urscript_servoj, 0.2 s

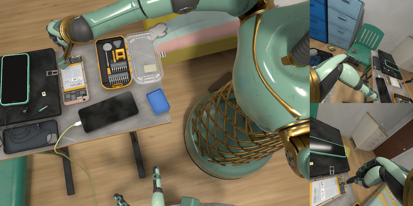R joints 129 -9 -10 66 -29 -42 76, 545 -238 119, 7 -3 -100, 59 -80 6, 5, tips 12 31 104, 20 49 105, 5 48 105. L joints 170 22 -14 120 -109 30 150, 426 167 212, 19 -87 -45, -88 -35 32, 81, tips 13 10 103, 18 -89 104, 3 -89 105. Torso joints 419. Camera 398 200 853, -7 -29 -95, -97 22 0
servoj([2.2483, -0.1643, -0.1694, 1.1445, -0.4981, -0.7374, 1.3331]) # right
rq_move(240) # right
set_thumb([0.012, 0.031, 0.104]) # right
set_index([0.020, 0.049, 0.105]) # right
set_middle([0.005, 0.048, 0.105]) # right
servoj([2.9701, 0.3776, -0.2487, 2.0894, -1.9075, 0.5267, 2.6177]) # left
rq_move(0) # left
set_thumb([0.013, 0.010, 0.103]) # left
set_index([0.018, -0.089, 0.104]) # left
set_middle([0.003, -0.089, 0.105]) # left
set_torso([0.419])

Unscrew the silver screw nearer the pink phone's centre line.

servoj([2.2119, -0.1870, -0.1869, 1.0885, -0.4732, -0.8076, 1.3894]) # right
rq_move(255) # right
set_thumb([0.014, 0.040, 0.102]) # right
set_index([0.019, 0.044, 0.103]) # right
set_middle([0.005, 0.045, 0.104]) # right
servoj([2.9729, 0.3783, -0.2496, 2.0919, -1.9076, 0.5271, 2.6164]) # left
